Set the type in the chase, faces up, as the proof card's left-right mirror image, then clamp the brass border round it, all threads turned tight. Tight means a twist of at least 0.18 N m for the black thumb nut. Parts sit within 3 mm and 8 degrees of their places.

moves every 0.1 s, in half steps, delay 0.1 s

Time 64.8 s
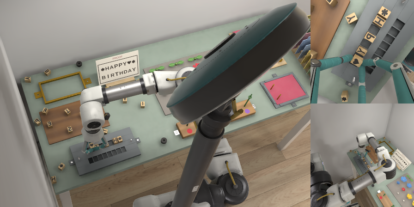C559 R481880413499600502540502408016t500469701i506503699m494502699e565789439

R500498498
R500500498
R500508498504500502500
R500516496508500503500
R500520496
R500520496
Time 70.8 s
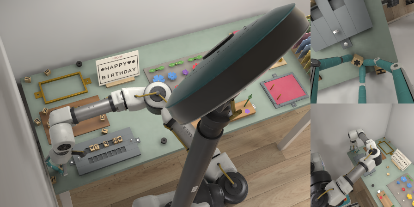C559 R449888393487599499450493414018t500470701i506504700m493504700e539796426

Ri498497498m503497498
Ri497496498
Ri497495498m502495498
Ri497495499m502495499
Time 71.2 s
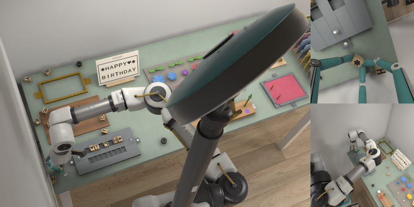C559 R449888393487599499450493414016t500470701i506504699m494504699e539796426

Ri498495499m502495499
hold
R502486500500498500500
R504464502502492500500
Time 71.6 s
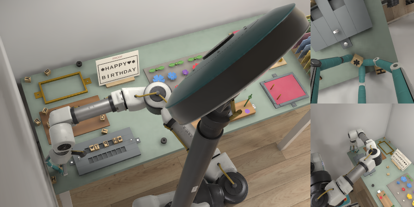C559 R449888393488599499450493413016t500469701i506502699m494502699e539796426

R515444510502478500500
R537434526502456498500
R559442540502436498500
R574460552502422498500
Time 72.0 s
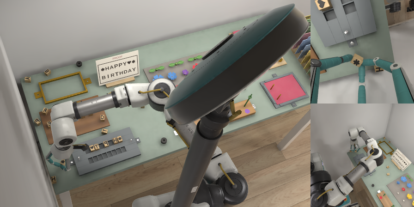C559 R454879396488599498468494405016t500469701i506502699m494502699e544792429

R583478557502414498500
R585490559502412498500
R585498559500416500500
R583502557500426500500
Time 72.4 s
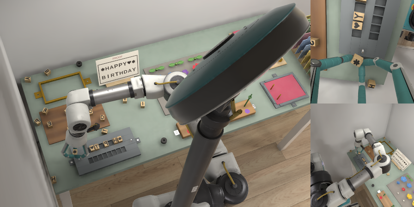C559 R467876406491599494516495401016t500469701i506502699m494502699e558793437

R567512545500444500500
R543522527500466500500
R519524512
R504518502
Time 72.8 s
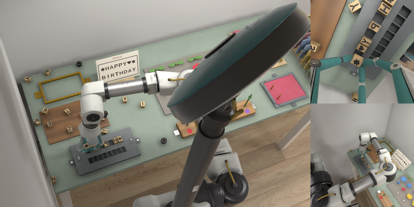C559 R477879412492599491539495408016t500469701i506502699m494502699e567796441

hold
hold
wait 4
R498498498
hold
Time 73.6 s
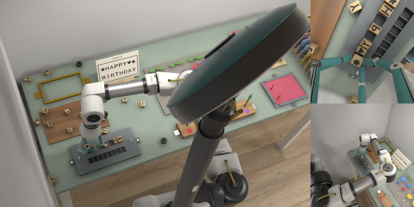C559 R476880412493599491540495408016t500469701i506502699m494502699e567797441

hold
R499508494508500501500
R499518492514502502500e494486497
R499524492
R497522494
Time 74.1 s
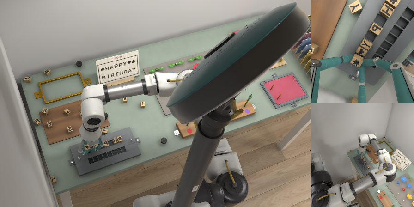C559 R476882412492600497539500408016t500469701i506502699m494502699e566795440

R500518496
R500516496
R500514496
R500512496
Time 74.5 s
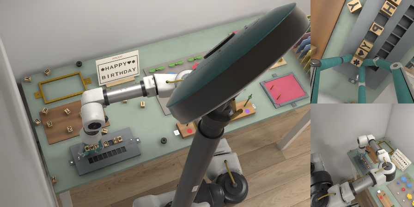C559 R476885411491600497539501408016t500469701i506502699m494502699e566796440

R498508498
hold
hold
hold
Rt500495500i502501499m498501499
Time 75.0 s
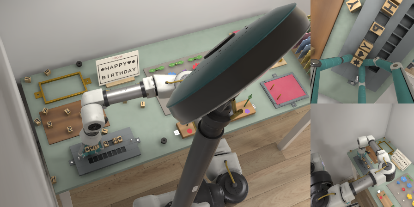C559 R476887411491600497539501408016t500469701i506502699m494502699e565797440

hold
Rt500495500i502501499m498501499
Rt500496500i504502501m496502501
Rt500498499i504503501m496503501
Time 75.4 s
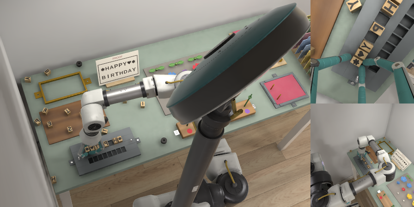C559 R476887411491600497539501408023t500463701i508503698m492503698e565797440

Rt500498499
Rt500499499
Rt500500499
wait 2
R502472502
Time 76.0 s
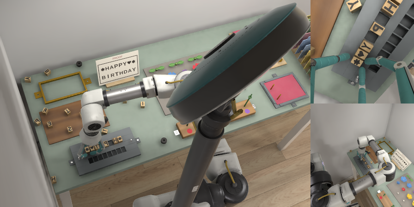C559 R476887411491600497539501408030t500462700i512506699m489506699e565797440

R509448509502502500500
R532434533502506498500
R557440560500508498500
R578456584500512496500
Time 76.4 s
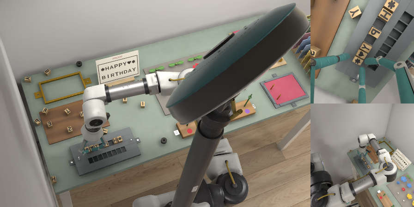C559 R480878416492600498537501407030t500462700i512506699m489506699e571792441

R589472595500514496500
R591486599501516494500
R591494599501518494500
R591496599501520494500
